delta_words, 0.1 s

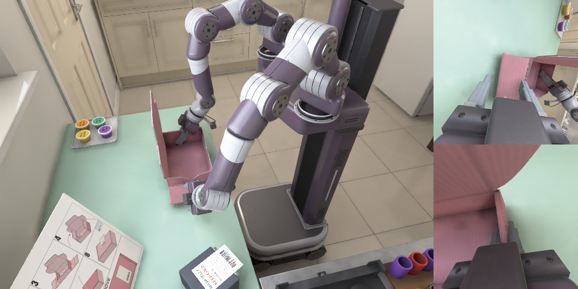R -183 806 901, -55 83 -11, -20 0 98, 14. L -108 752 566, -38 74 56, -14 -65 75, 63. Base. Camera 833, -2 68 73, 100 3 0

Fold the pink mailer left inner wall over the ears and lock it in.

R left 1 down 13 tipnear 1 tipleft 2 close 4 L left 8 up 7 away 41 tipaway 1 open 12 B500500500
